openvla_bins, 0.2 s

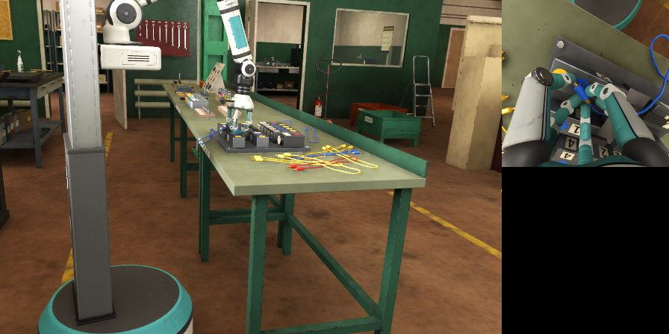R -53 -152 1765, -12 97 20, 24 -17 96, 43, tips 0 -38 146, 13 -3 147, 15 21 146, -14 20 147, -13 -3 147. Base. Camera 1259, 4 -96 -26

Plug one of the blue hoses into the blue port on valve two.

128 128 128 128 128 128 71 128 128 128 128 128 128 128 128 128 128 128 128 128 128 128 128 128 128
